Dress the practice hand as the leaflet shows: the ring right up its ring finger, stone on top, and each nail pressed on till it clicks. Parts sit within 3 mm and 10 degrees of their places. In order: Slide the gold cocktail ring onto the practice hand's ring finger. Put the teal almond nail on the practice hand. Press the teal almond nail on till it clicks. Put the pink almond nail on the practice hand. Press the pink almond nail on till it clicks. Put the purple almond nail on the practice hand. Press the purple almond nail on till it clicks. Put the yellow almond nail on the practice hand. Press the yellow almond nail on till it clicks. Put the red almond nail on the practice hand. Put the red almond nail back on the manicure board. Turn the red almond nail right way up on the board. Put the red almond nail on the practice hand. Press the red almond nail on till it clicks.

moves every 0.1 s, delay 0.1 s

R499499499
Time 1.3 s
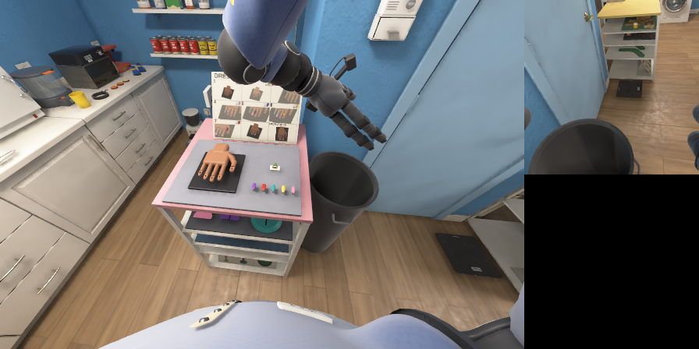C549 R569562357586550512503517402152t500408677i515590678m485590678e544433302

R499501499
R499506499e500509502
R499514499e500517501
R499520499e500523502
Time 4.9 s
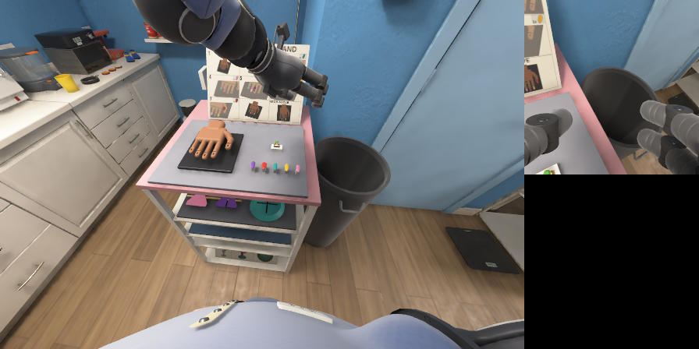C548 R530554368559562552576478439064t500451677i515537678m485537678e543424282

R483510504492484500500t500512500e523504515
R482512503492484500500t500504499i500495499m500495499e524506518
R483513503492484500500t500503500i500499500m500499500e523506518
R484515503492484500500t500505499i500497499m500497499e527510525
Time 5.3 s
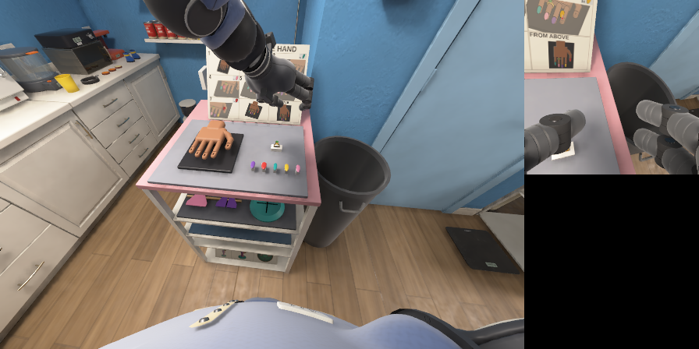C549 R522559370547568556588471462048t500462676i515533678m485533678e551425287

R485517503492484500500t500512498i500493499m500493499e533515533
R487520503492484500500t500501500i500499500m500499500e530516531
R488521503492484500500t500498501i500503501m500503501e524514524
R487522502492484499500
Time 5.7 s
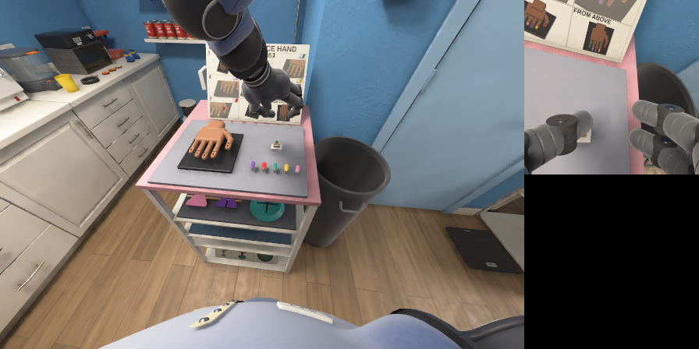C549 R516567372534575557594467488038t500468676i515529677m485529677e562430298

R488524502492484499500
R489526502493484500500
R491527502493485501500
R493522501494488500500
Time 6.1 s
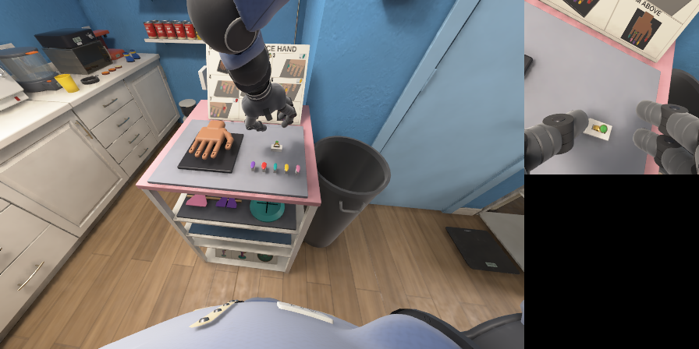C549 R511579373521581555593466514045t500466677i515533678m485533678e569436307

R496515500496492500500e511510512
R497507499498496500500
hold
hold
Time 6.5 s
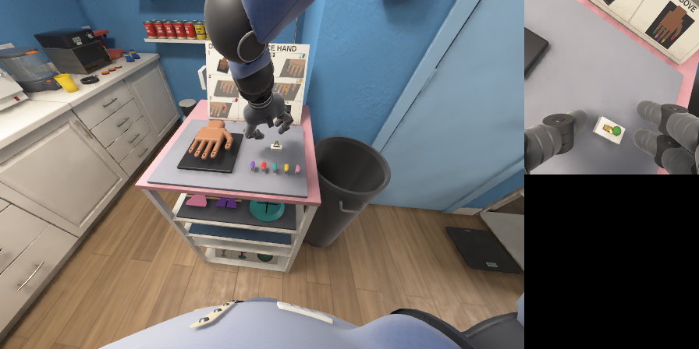C549 R509585374516584552591467525045t500466677i515533678m485533678e573440313

hold
R499499499
hold
R498498498
hold
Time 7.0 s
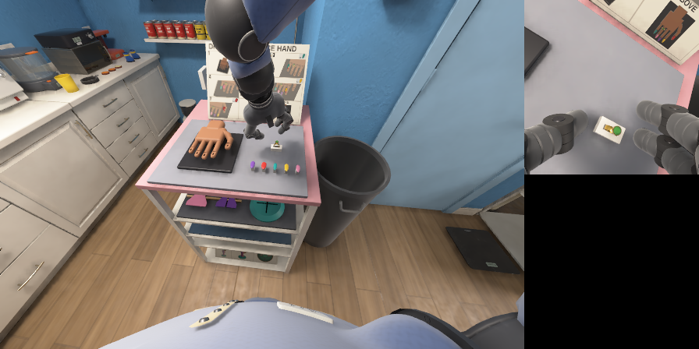C549 R509585374516584552591467525045t500466677i515533678m485533678e573440313

R498498498
hold
hold
R504504501t500504500i500496500m500496500
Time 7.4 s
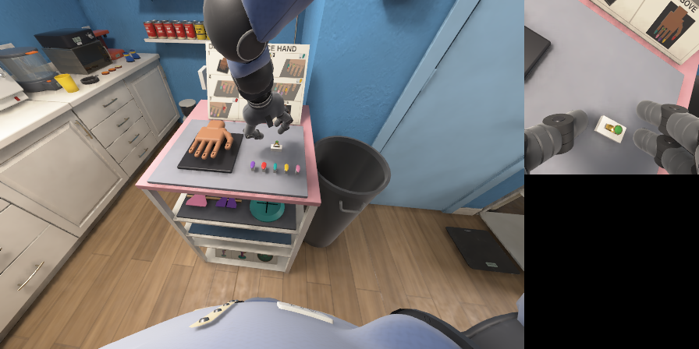C549 R509584373516584552591467525045t500466677i515533678m485533678e573439312

R508509502t500512500i500488500m500488500
R510512503t500512500i500488500m500488500
R510513503500499501500t500511500i500488500m500488500
R508512502t500506498i500495498m500495498
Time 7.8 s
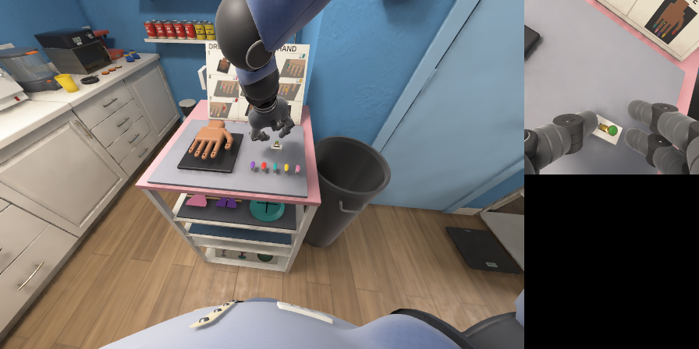C549 R513589375516584552591467525024t500476677i515523678m485523678e575442315

R504510500t500503500i500497500m500497500
R500508499t500505499i500496499m500496499
R499507499t500511496i500491497m500491497
R499504499t500502500i500499500m500499500
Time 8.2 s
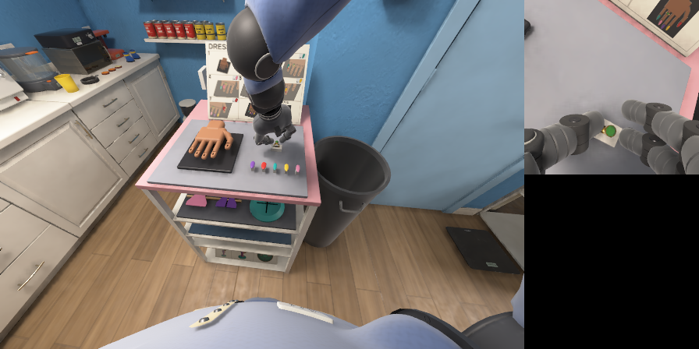C549 R515594375515584552591468526012t500482676i515517677m485518677e577445319

Rt500497501
Rt500493503i500504502m500503502
hold
Rt500502501i500498501m500498501
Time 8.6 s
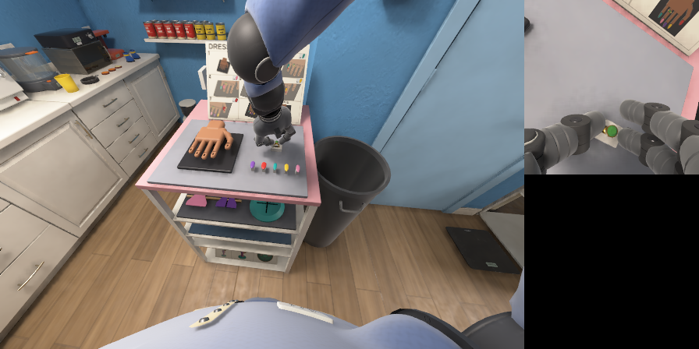C549 R515594375515584552591468526012t500482676i515517677m485517678e576445320

Rt500505500i500496500m500495500
Rt500506500i500495500m500495500
Rt500506500i500495500m500494500
Rt500501500i500495500m500499500
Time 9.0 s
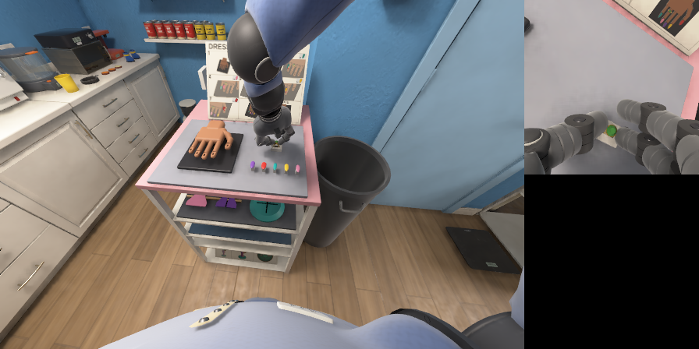C549 R515594375515584552591468526006t500485677i515513678m485514679e576445320

Ri500495500
Rt500503499i500499500m500497499
Rt500506498i500499499m500495498
Rt500509497i500498499m500493498
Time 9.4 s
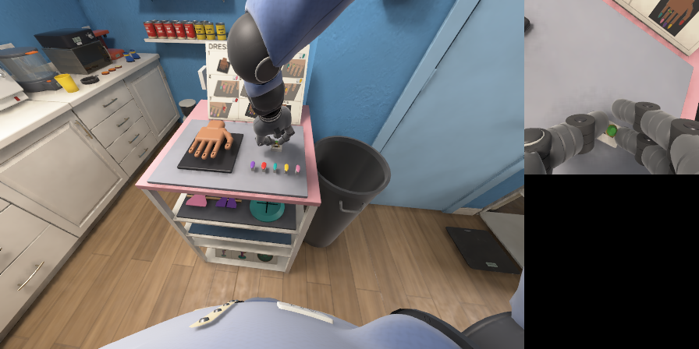C549 R515594375515584552591468526003t500486677i515509678m485514679e576445320

Ri500498498m500492497
Ri500498499
Rt500505498
hold
R499498499t500506497m500490496
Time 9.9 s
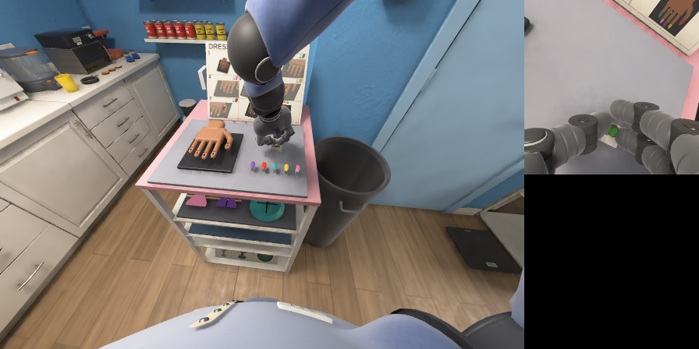C549 R515594375515584552591468526000t500488677i515507676m485514679e576445320

R499493499t500511495i500496498m500487495e500496496
R499486499t500513494i500494497m500486494e503493491
R499477499m500485494e509491486
R498471499
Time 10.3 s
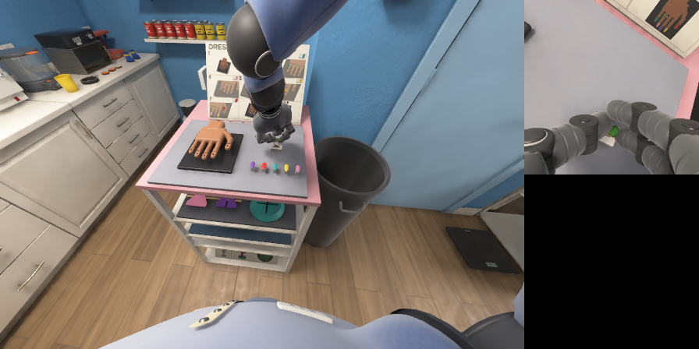C549 R515591375515584552591467526000t500490676i515504675m485514679e577443317

R490466495500499500500
R480466489
R467477482500499499500e478487485
R457492477500499499500e462491493
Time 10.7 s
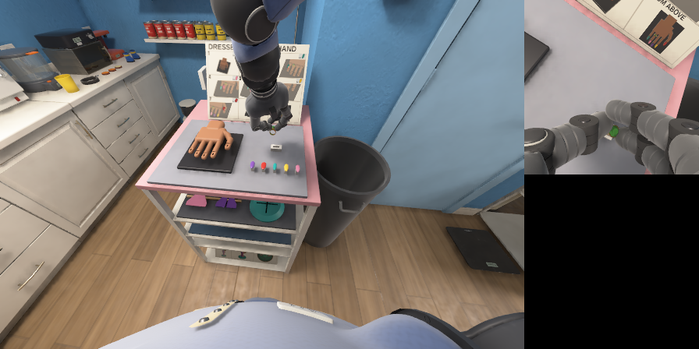C549 R509577372514584553591468527000t500490676i515503675m485514679e579438309

R452499476500498500500e456495497
R452501475e458496498
R453501474500499500500e458498497
R453500475500498500500e458500496
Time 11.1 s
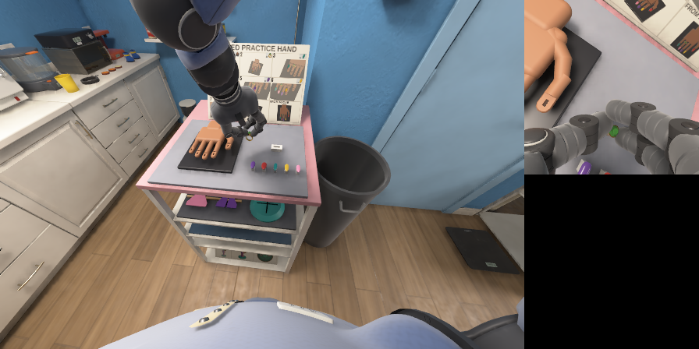C549 R492577363514584553590467529000t500490676i515503675m485514679e561434305

R453500475e460500495
R453500475e460501494
R453501475499499500500e460503493
R453502476500498500500e461504493
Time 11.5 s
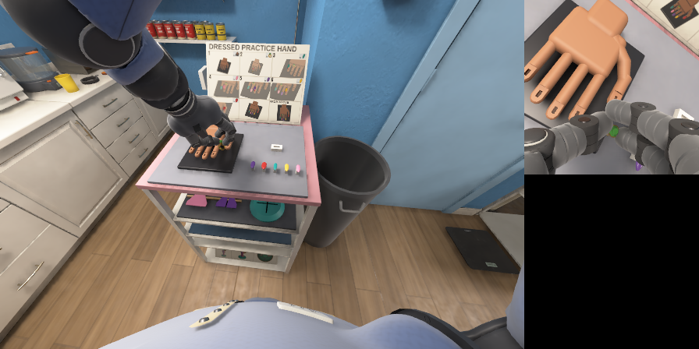C549 R469577351513584553589467530000t500490676i515503675m485514679e541433302

R458505481500498501500e464506496
R464509487e472513510
R475509493e483519524
R483508498500499500500e490516521
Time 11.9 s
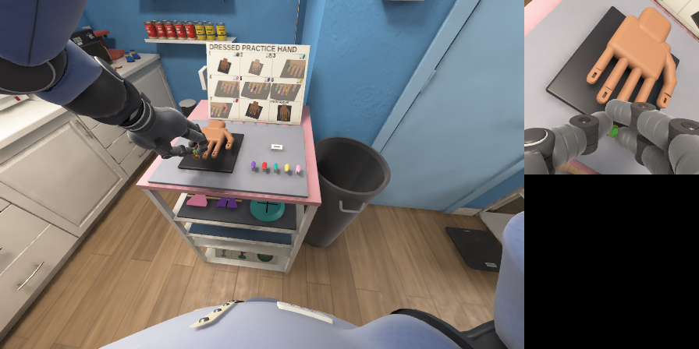C548 R452580345512584553589467532000t500490676i515503675m485514679e526437301

R492504499500499500500
hold
hold
hold
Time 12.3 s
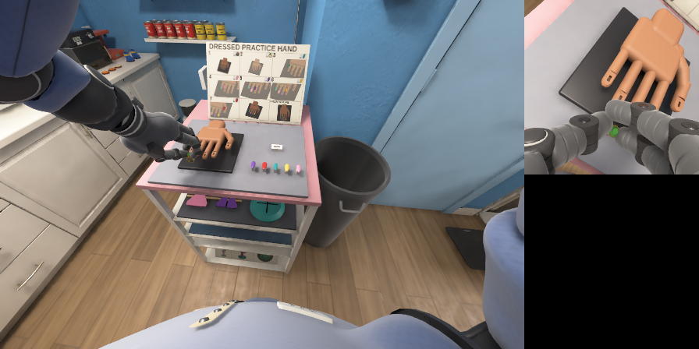C549 R449582344512584553589467532000t500490676i515503675m485514679e522441306

hold
hold
Rt500511495m500484493
R500500500
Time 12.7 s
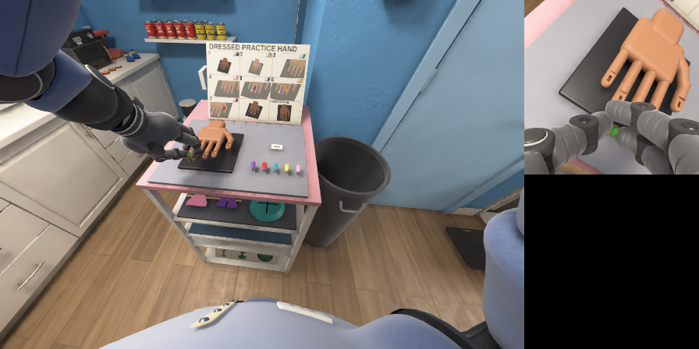C549 R449582344512584553589467533000t500490676i515503675m485514679e522441306

hold
R500499499
hold
hold
R500504503e501507510
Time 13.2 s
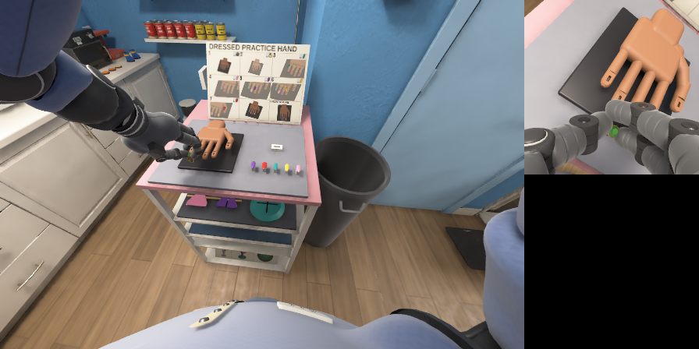C549 R449582344511584553589467533000t500490676i515503675m485514679e522441306

R501508506e501513519
R501510509500500499500e501518525
R501508509e500515521
R501506509
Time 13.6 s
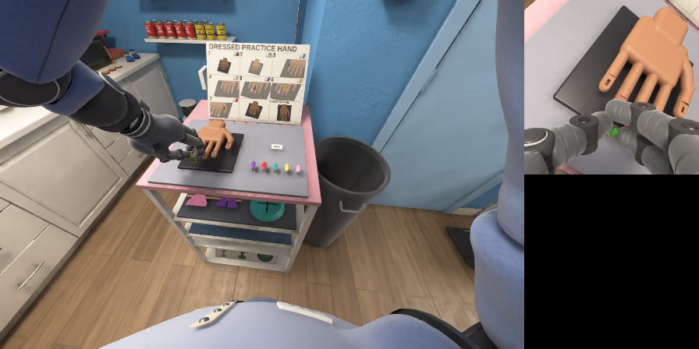C549 R450585348512584553588467533000t500490676i515503675m485514679e523445312

R501502508
R501500508
R501499509
R501499509
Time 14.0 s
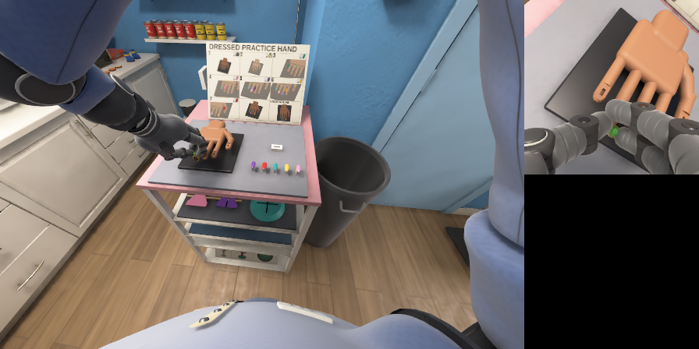C549 R450587351512584553588466533000t500490676i515503675m485514679e523448316

R500499508
R500499504
hold
hold
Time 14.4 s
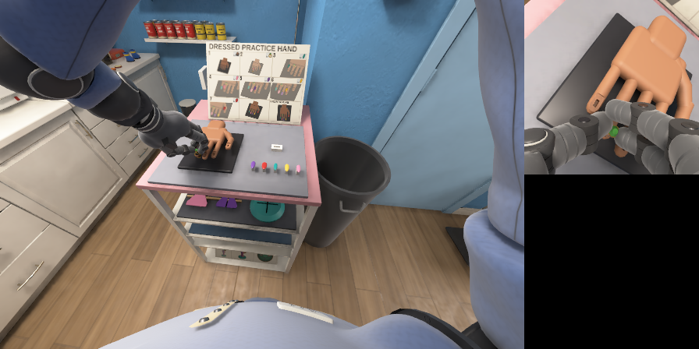C549 R451587355512584553588467533000t500490676i515503675m485514679e525448317

hold
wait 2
R500499501
R500499504
R500499505
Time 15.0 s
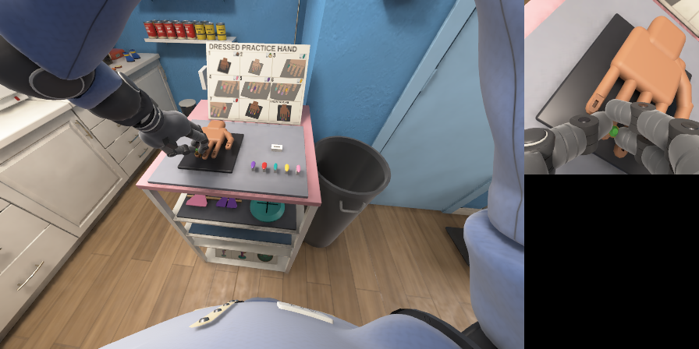C549 R451587355512584553588466533000t500490676i515503675m485514679e525448317

R500499505
R501499505
R501499505500500499500
R500499505
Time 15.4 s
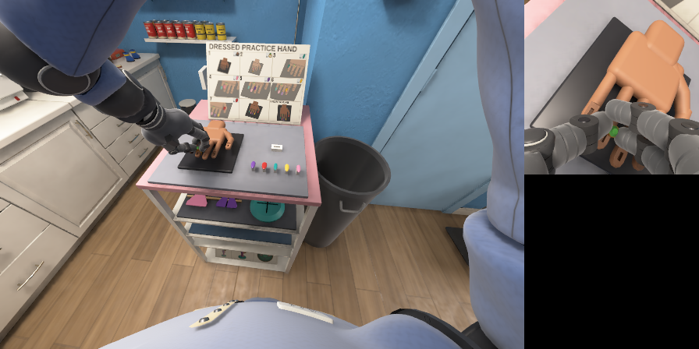C549 R451587358512584553588467533000t500489676i515503675m485514679e525449318

R500499505
R501499505
R501499504
R500499504
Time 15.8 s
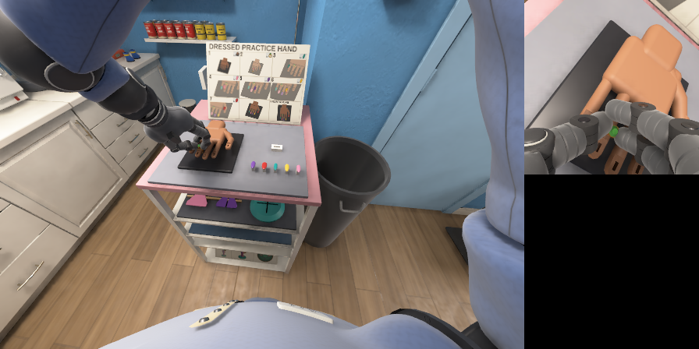C549 R451587360513584553588466533000t500489676i515503675m485514678e526450319

R500499505
R501499505
R501499505
R500499505
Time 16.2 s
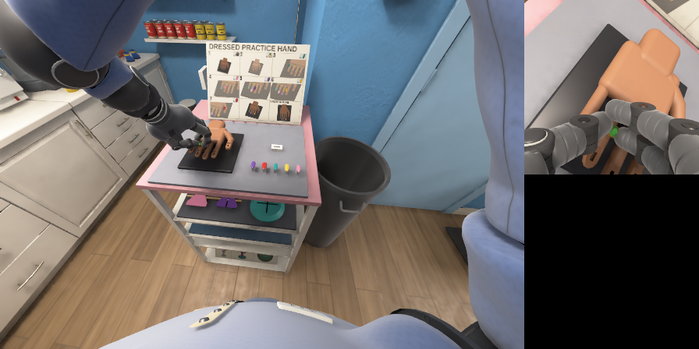C549 R452587362513584553588466533000t500489676i515503675m485514678e526450320

R500499505501501500500
R500499505501502500500t500510496m500484493
R500499504500503500500
R500499504500503500500
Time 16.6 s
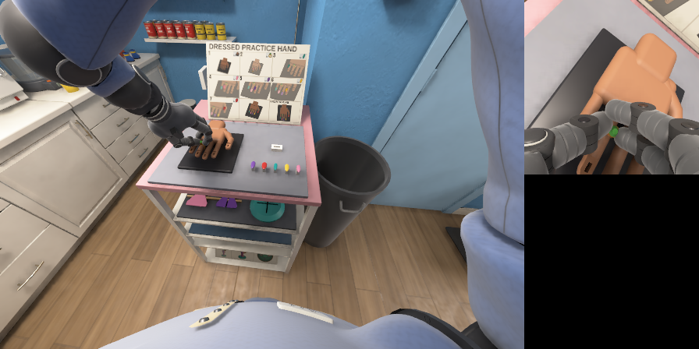C549 R452587365514584553589466531000t500489676i515503675m485514678e526451321

R500499505500503500500e497502500
R500499504500503500500e497501500
R500499502500502500500
hold
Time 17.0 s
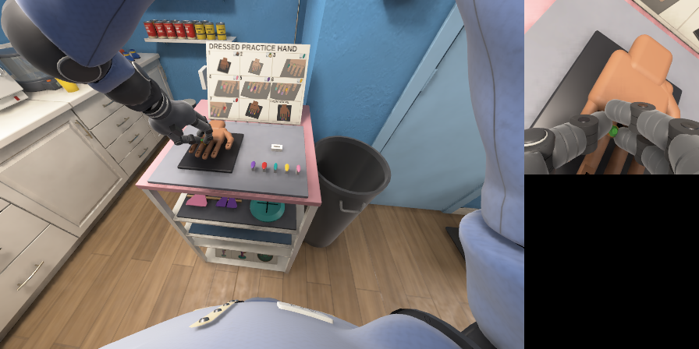C549 R452587367516584552590466527000t500489676i515503674m485513678e525451320

hold
Rm500485494
Rt500505498i500499500m500493497
Rt500499500i500501500m500501500
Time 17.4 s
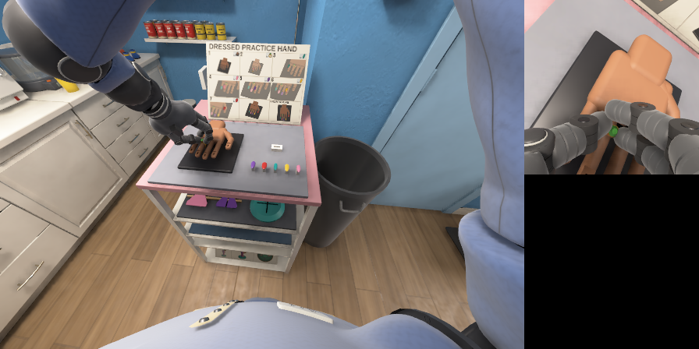C549 R452587368516584552590466527000t500489676i515503674m485514678e525451321

Rt500498500i500502500m500502500
Rt500497500i500503500m500503500
Rt500496500i500504500m500504500
Rt500496500i500504500m500504500
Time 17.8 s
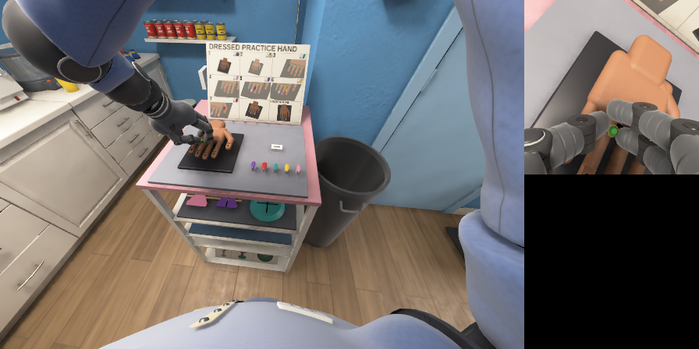C549 R452587368516584552590466527001t500487676i515505675m485515678e525451321

Rt500496500m500505500
Rt500495501
R500499499m500505501
R500498499t500495501
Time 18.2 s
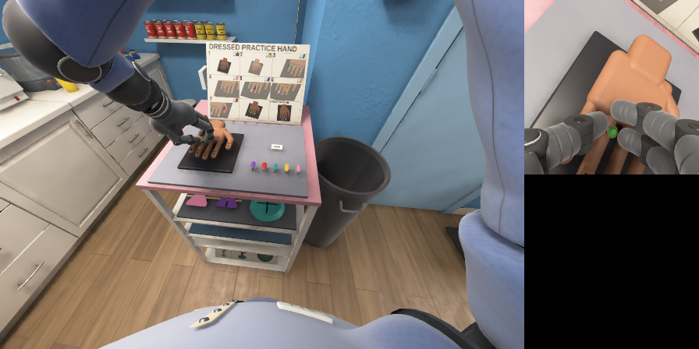C549 R452587368516584552590466527004t500486675i515508675m485517677e525451321

R499495499t500495501m500504501
R499491499t500496501m500504501
R500486498t500498501m500499501
R502482496500501500500t500501500i500504502m500496500
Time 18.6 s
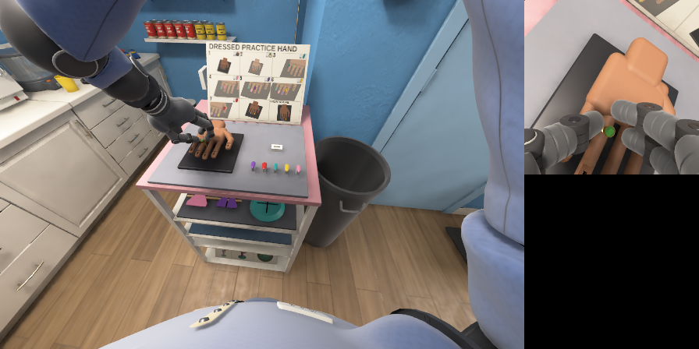C549 R452585368516584552590466527011t500481676i515508675m485521678e526450320

R503482494500506500500i500506503
R504484493500512500500i500506503
R505487492500516500500i500505502m500498500e486493485
R506489491501516500500e484492482
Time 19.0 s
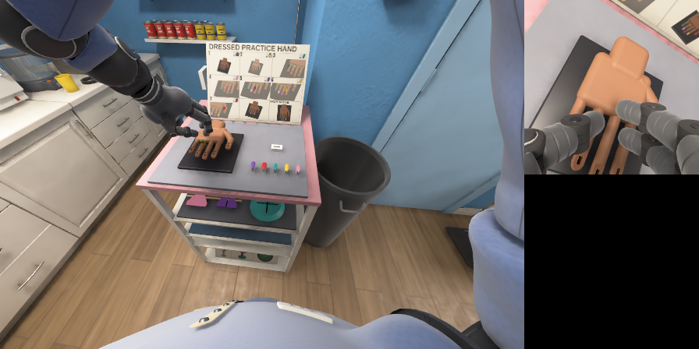C549 R454578365522584550593467516012t500482677i515514677m485518678e526447317

R506490490501514499500m500499500e488498491
R505493492500511499500e494505504
R503496496499507500500e498506507
Re499503504
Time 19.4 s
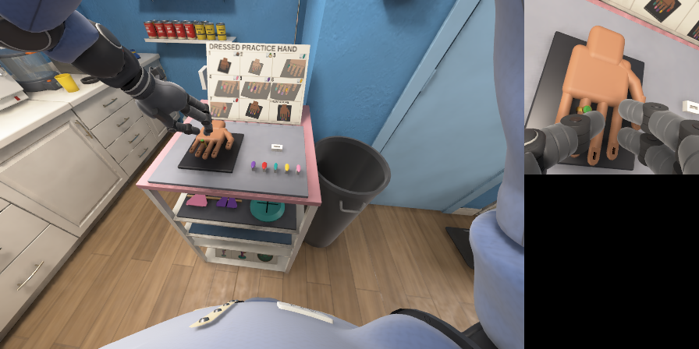C549 R457574362531584545594466498012t500482676i515516678m485517678e522446313

hold
hold
hold
hold
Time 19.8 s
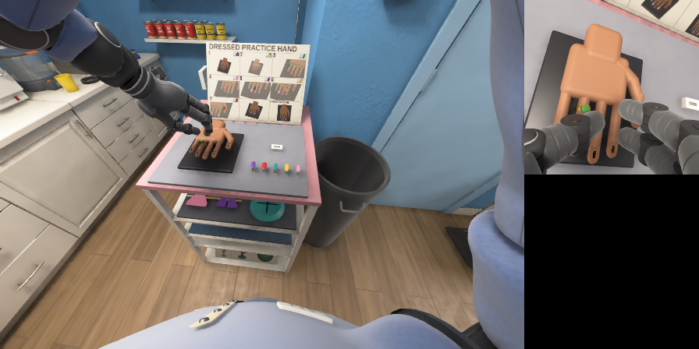C549 R457574362532584544594466497012t500482676i515516678m485517678e522446313

Rt500499500i500501500m500501500
Rt500488505i500513504m500512504
Rt500466508i500536507m500533506
Rt500444504i500552505m500556503
Rt500441496i500558497m500552499
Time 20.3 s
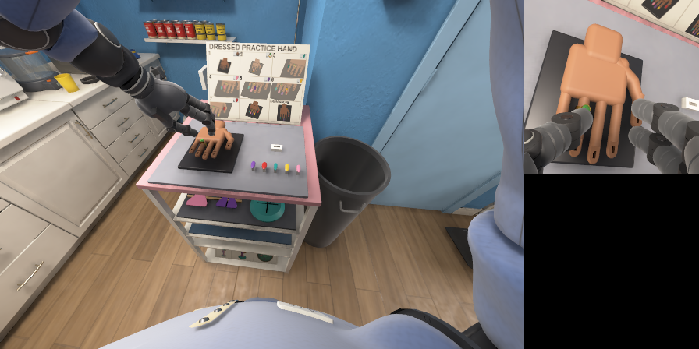C549 R457574362532584544594466497037t500469681i515529682m485529682e522446313

Rt500461493m500538494
Rt500479494i500524493m500524494
Rt500490497
Ri500505498
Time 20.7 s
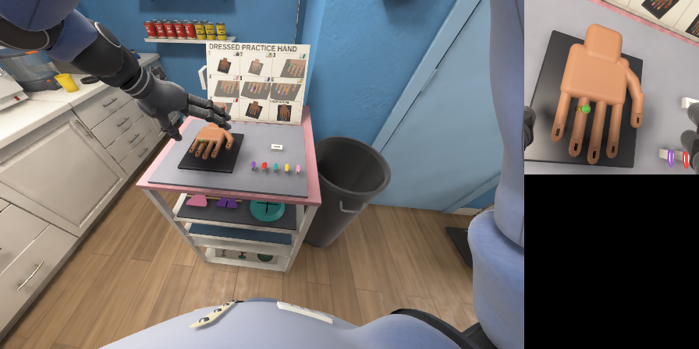C549 R457574362532584544594466497150t500412678i515585680m485583680e522446313

R502499499t500504499i500496499m500496499
R510500496499501504500t500513500i500488500m500489500e520495502
R519501493497501509500i500488500m500489500e543494508
R527502492496502513500t500510499i500489499m500490499e564498518
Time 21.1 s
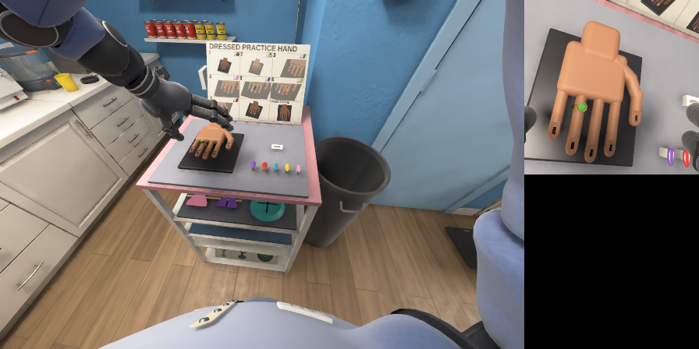C549 R460575361529586543595470496142t500416677i515581678m485582679e526445313

R532503491495503516500t500508500i500489500m500490500e578504524
R534503490494503516500t500507500i500488500m500490500e584508523
R533503490494503516500t500506500i500487500m500489500e585513519
R533504490494503516500t500506500i500488500m500489500e584510507
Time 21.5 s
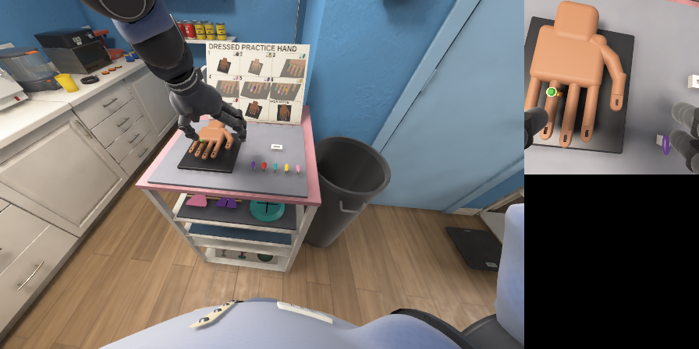C549 R472577357510593536600492494119t500426677i515567678m485569679e555445321

R534505489493502517500t500507500i500488500m500489500e582503491
R534504488492502512500t500508500i500488500m500489500e574509494
R533503489492501506500t500509500i500488499m500489500
R532505491491501500500t500509499i500488493m500489499
